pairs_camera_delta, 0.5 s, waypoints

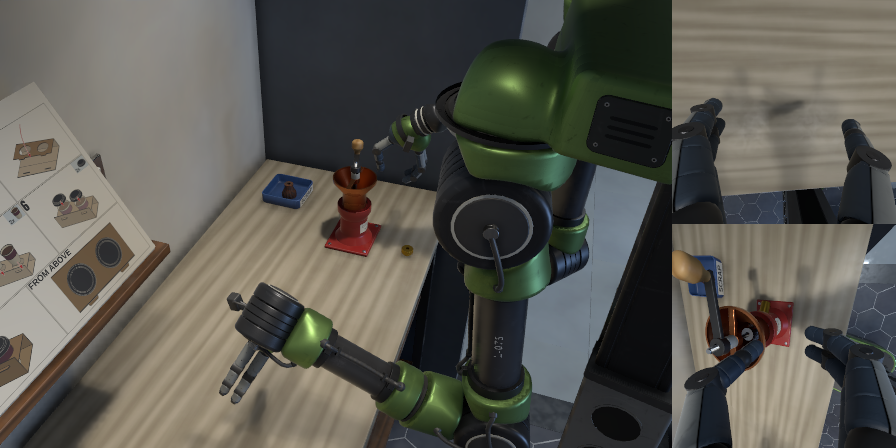R 135 -123 1448, -22 61 76, 95 30 3, 45, tips 0 -32 145, 12 31 147, -12 31 147. L -134 230 1070, -34 63 70, 46 -54 71, 126, tips 0 75 145, 12 -74 147, -12 -74 147. Base. Camera 976, 1 -80 -60

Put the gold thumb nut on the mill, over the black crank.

R: position x=+37 y=+153 z=+55 rotation rx=-16.1 ry=+18.3 rz=-3.9 thumb thumb_x=+0 thumb_y=-1 thumb_z=+0 index index_x=+0 index_y=+0 index_z=+0 middle middle_x=+0 middle_y=+0 middle_z=+0 | L: position x=-1 y=+0 z=+1 | base forward=+0 left=+0 turn_left=+0.0
